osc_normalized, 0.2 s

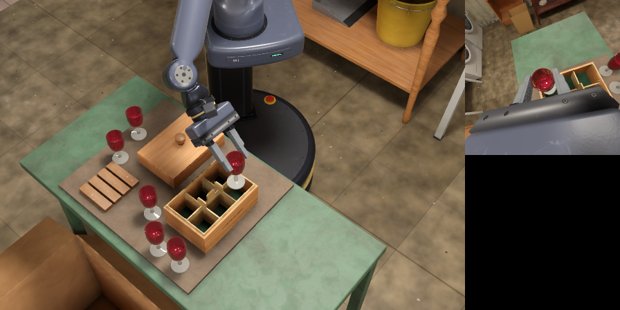R 613 -114 189, 60 41 -68, 57 -82 0, 42. Base. Camera 1408 -242 1260, -60 9 -79, 18 98 -2

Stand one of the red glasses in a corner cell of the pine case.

[0.003, -0.003, -0.178, 0.004, -0.012, 0.000, 0.42, 0.000, 0.000, 0.000]
